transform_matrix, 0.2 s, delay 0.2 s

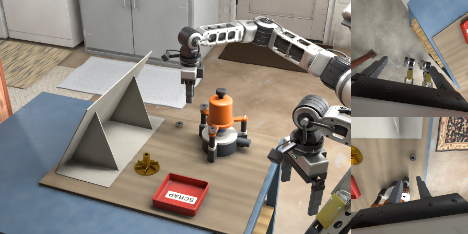R 473 -420 155, 0 0 -100, -45 -89 0, 36. L 434 212 234, 0 0 -100, 0 -100 0, 110. Base. Camera 949 946 963, -25 -81 -52, -95 30 -1
right matrix: 0.894 -0.449 0.000 0.473 -0.449 -0.894 -0.003 -0.420 0.001 0.003 -1.000 0.155; gripper: 0.036
left matrix: 1.000 0.000 0.001 0.434 0.000 -1.000 0.000 0.212 0.001 0.000 -1.000 0.234; gripper: 0.110
base: 0.000 0.000 0.000

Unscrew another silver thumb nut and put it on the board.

right matrix: 0.319 -0.948 -0.001 0.455 -0.948 -0.319 0.000 -0.395 0.000 0.001 -1.000 0.187
left matrix: 1.000 0.001 0.001 0.434 0.001 -1.000 0.000 0.213 0.001 0.000 -1.000 0.233
